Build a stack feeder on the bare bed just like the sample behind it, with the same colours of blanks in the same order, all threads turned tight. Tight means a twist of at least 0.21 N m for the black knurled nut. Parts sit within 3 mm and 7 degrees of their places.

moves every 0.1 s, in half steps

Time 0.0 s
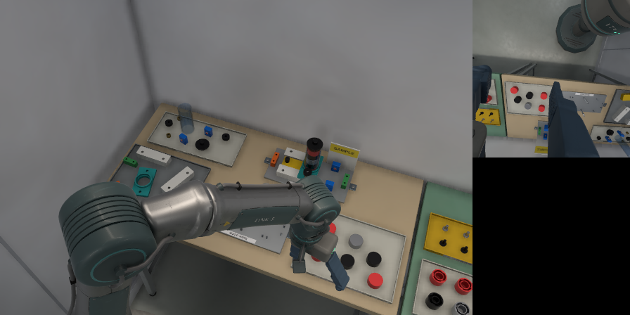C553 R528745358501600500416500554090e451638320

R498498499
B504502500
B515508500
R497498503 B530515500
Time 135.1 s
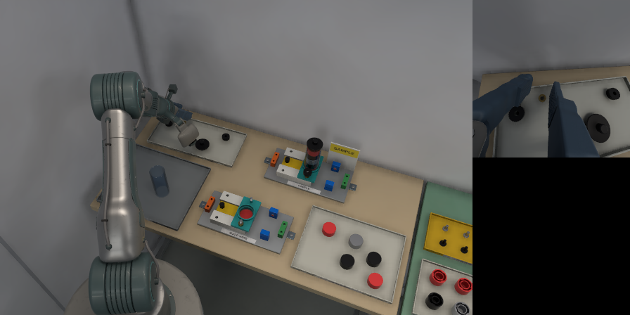C553 R447807528542574552576502435034e425688432

R502502501505484453500
R504504499505492472500
R503504497503498487500
hold
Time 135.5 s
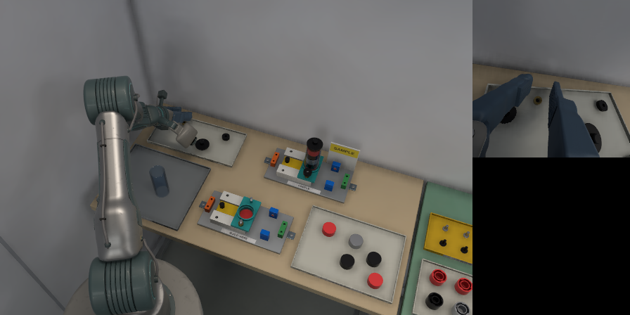C553 R447808529554562557580485441034e421693434

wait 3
R501496498
hold
hold
R500498498500500500486
R500502498
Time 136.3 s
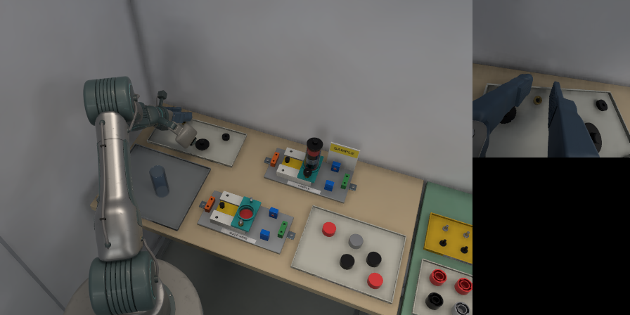C553 R447809529554562557579485441034e420693434

R498508499
R498508499
R498508499
R499508496
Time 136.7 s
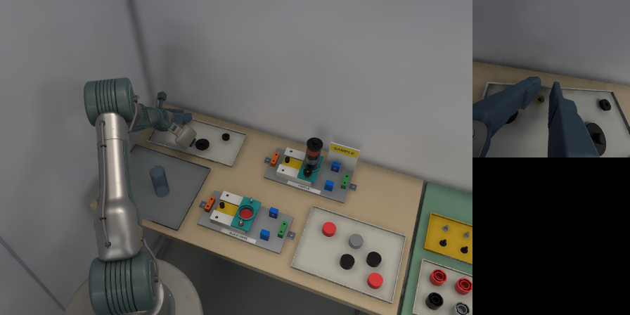C553 R447811529554562557579485441020e420695435

R499510496
R500508498
R498508499
R498506499
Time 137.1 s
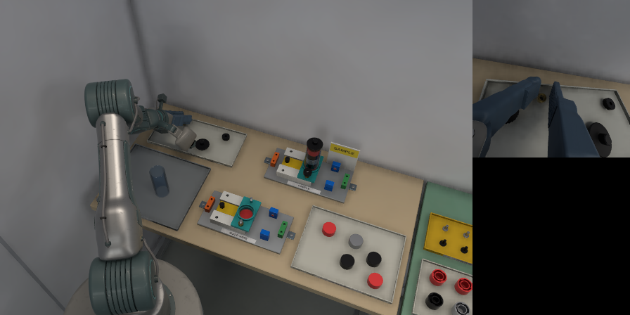C553 R447813529554562557579485441020e420697435

R498506499
R500508500
R500508498
R501498498
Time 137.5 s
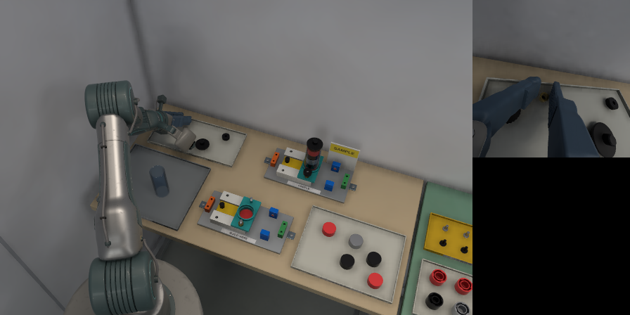C553 R446814530554561557579485441020e419698436

hold
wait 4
R501496496500500500492
hold
hold
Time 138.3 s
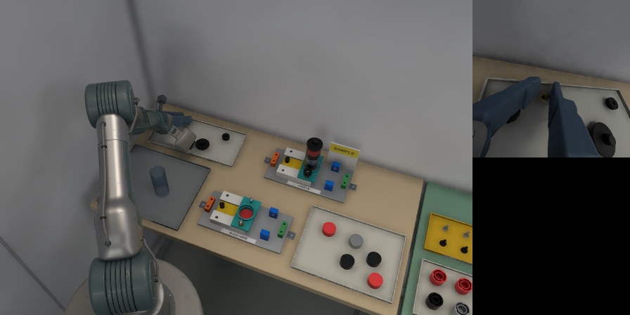C553 R446814529554562557579485441017e419698436

hold
R500498498500500500495
hold
hold
